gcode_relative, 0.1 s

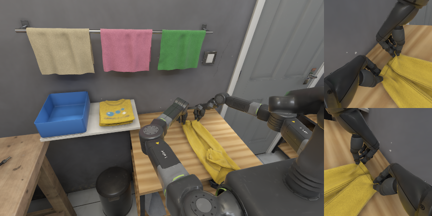R 680 -107 44, -8 12 -99, 83 56 0, 0, tips 15 38 125, 22 50 126, 4 49 125, -12 47 122, -28 49 109. L 669 -10 44, -5 -13 -99, -93 37 0, 0, tips 16 -38 125, 22 -51 126, 6 -49 126, -13 -47 122, -28 -49 109. Base. Camera -87 374 731, 78 -24 -58, -25 -97 6

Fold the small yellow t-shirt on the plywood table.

T1 G91 G1 X-2.1 Y-0.2 Z6.6 A0.2 B-0.3 C0.0 S0.3
T1 M100 (middle) -0.1 -1.2 -0.9
T2 G91 G1 X-2.0 Y-0.3 Z6.1 A-0.3 B-0.4 C0.0 S0.0
